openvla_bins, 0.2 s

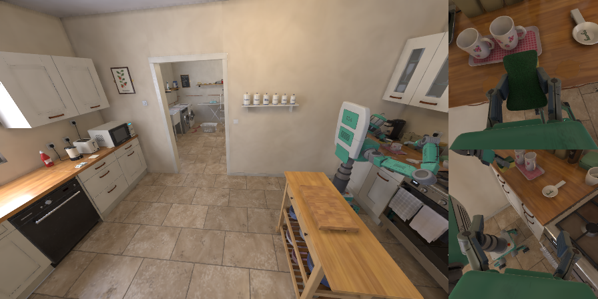R 1805 -23 1423, 46 22 86, 65 57 -49, 116. L 2008 -106 1870, 74 63 23, -13 46 -88, 46. Base. Camera 1008, -4 -89 -46

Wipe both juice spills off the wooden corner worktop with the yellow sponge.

128 128 128 128 128 128 255 139 122 164 128 126 128 98 128 128 128
